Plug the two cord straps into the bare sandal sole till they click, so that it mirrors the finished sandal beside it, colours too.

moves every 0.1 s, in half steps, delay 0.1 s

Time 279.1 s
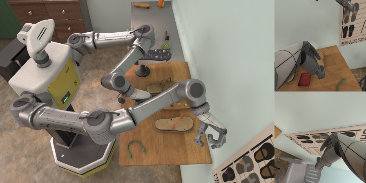C555 R564675309484577438597501476013t516530622i518571623m507547580r489544571e464656322 L507709357515592464404505472013t516470622i518429624m507453581r490456571e507668448

L480600454486482499500e496574436
L480600454486482499500
L480598456486482497500
L480600458488482497500
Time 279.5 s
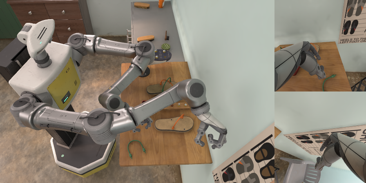C555 R564675309484577438597501476013t516530622i518571623m507547580r489544571e464656321 L504727348520589459408502460013t516470622i518429624m507453581r490456571e507680437

L483594469490486499500
L488586481492490499500
L493566493
L498544500
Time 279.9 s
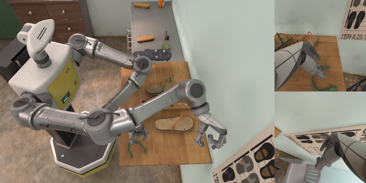C555 R564675309484577438597501476013t516530622i518571623m507547580r489544571e464656321 L502747340526585455413500451013t516470622i518429624m507453581r490456571e503696428

L498522502
hold
hold
L500498502
